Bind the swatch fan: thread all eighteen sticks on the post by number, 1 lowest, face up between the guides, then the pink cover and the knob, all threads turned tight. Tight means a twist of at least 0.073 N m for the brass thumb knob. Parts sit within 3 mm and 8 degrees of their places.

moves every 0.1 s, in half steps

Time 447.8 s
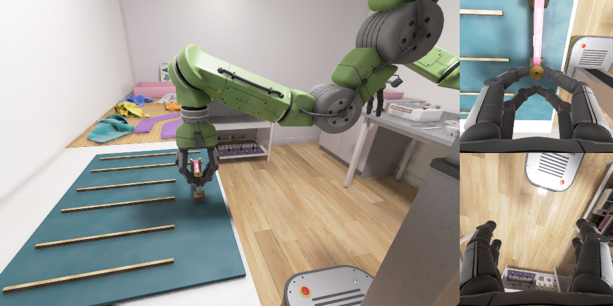C526 R623553438500600500411500454126t518426647i518574647m482574647r482426647e667515380 L479575359500600500598500522018t519517646i518483646m482496646r482506645e554530362

Li500518493m500516492
Lt500487495i500519492m500516491r500484492
Lm500517491
Li500520492r500483492
L500500500500512500500t500486494i500521491m500518490r500482491
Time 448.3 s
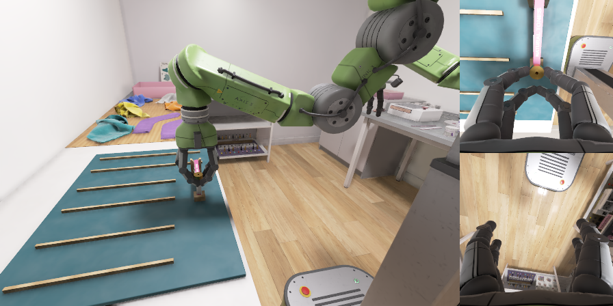C526 R623553438500600500411500454126t518426647i518574647m482574647r482426647e667515380 L479575359500600500598500522018t519517646i518483646m482496646r482506646e554530362

L498500500500534500500m500519490
L494500499500560500500t500485494i500522491m500519489r500481490
L490500501500586500500
L487498505500602500500t499484493i501523490m500521488r500480489
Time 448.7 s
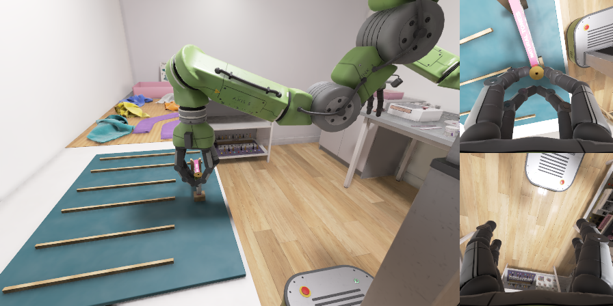C526 R623553438500600500411500454126t518426647i518574647m482574647r482426647e667515380 L478575359500600499598500479018t519517646i518483646m482496646r482506645e553528362

L489498507500606500500t499482492i501526488m500523486r500477487
L491500509502608500500t500480491i501529486m500526484r500475485
L491498511502608500500i501529486r500474485
L495498512500608500500i501529486
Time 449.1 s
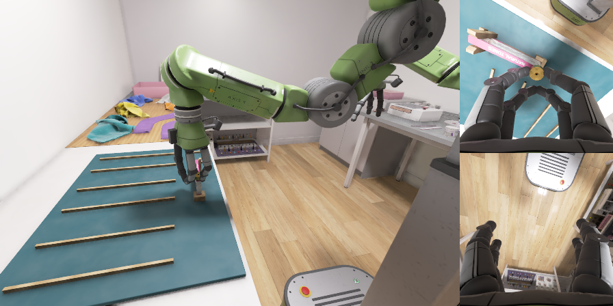C526 R623553438500600500411500454126t518426647i518574647m482574647r482426647e667515380 L475575361500600500552500415017t519516646i518484646m482496646r482506645e550526363

L499500514500606502500i501529486
L503498514500606502500
L505498515500606500500
L505500513500596500500
